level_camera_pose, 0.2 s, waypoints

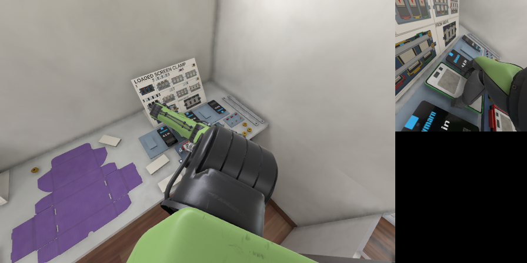R -111 702 580, 0 100 0, 81 0 58, 72, tips 15 4 125, 24 91 125, 6 91 125, -10 42 58. Base. Head -68 53. Camera 733, 0 80 61, 100 0 0
R472676395500600500581500558072t500500500i500500500m500500500r500500500 B500500500 E500500

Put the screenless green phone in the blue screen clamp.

R472669395500600500581500558057t501521499i500490500m500490499r500501499 E501500
